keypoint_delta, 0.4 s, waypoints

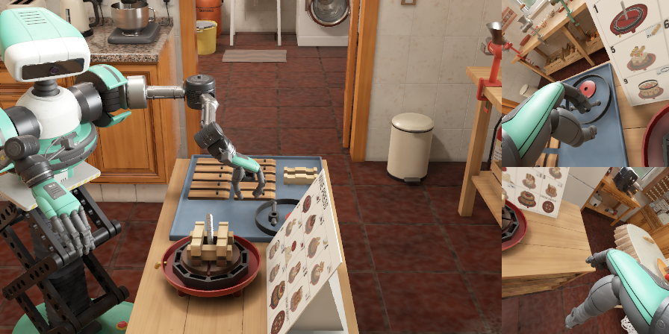R -399 761 1134, 0 100 0, 80 0 -60, 96, tips 15 -12 123, 21 106 124, 4 106 125, -13 107 122, -28 104 102. L -11 881 1528, 1 100 -2, -94 0 -33, 30, tips 15 -24 124, 24 -69 125, 7 -69 125, -10 -40 64, -22 -40 57. Base. Camera 1030, 0 46 89, 100 0 0

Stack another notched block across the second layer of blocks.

R500500500t500500500i500500500m500500500r500500500l500500500 L558524635511501478488501527t500500500i500500500m500500500r500500502l501501503 B500500500
